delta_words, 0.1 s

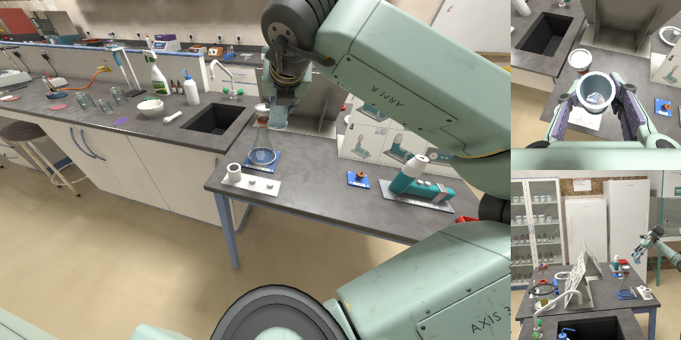R 62 172 438, 4 69 72, 100 0 -6, 44. Base. Camera 447, 0 68 73, 100 0 0

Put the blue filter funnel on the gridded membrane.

R left 28 up 26 near 7 ccw 2 close 11 B500500500
